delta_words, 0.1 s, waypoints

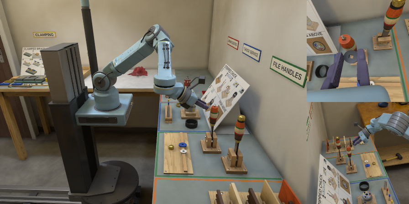R 201 364 765, 85 53 2, 3 -1 -100, 28. Base. Camera 592, -1 41 91, 100 2 0

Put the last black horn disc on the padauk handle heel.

R right 20 up 12 away 10 ccw 10 close 7 B500500500
